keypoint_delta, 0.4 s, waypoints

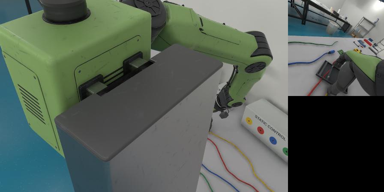R 222 821 811, -1 100 0, -85 -1 53, 72, tips 15 3 125, 23 90 126, 6 90 125, -10 40 66. Base. Camera 1635, 0 64 77, 100 0 0

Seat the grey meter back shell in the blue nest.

R500500500485500511517501491t500516500i500493500m500492499r500500497 B500500500
